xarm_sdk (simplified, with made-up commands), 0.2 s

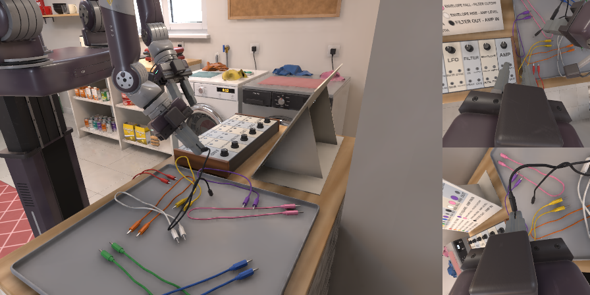R 490 -212 994, 62 6 -78, -54 -69 -48, 2. L 421 -48 1060, 47 -37 -80, -62 -79 0, 30. Base. Camera 655 -825 1286, -16 89 -42, 99 16 -3
right.set_servo_cartesian([489.7, -211.7, 993.9, -148.4, -23.5, -51.5])
right.set_gripper_position(18)
left.set_servo_cartesian([421.4, -48.1, 1060.2, 179.7, -36.6, -37.9])
left.set_gripper_position(269)
base.move(0.0, 0.0, 0.0)

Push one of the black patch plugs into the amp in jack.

right.set_servo_cartesian([474.4, -213.7, 999.2, -148.8, -32.4, -35.3])
right.set_gripper_position(4)
left.set_servo_cartesian([420.6, -77.4, 1066.2, 179.6, -38.1, -41.8])
base.move(-0.1, 0.1, 0.0)
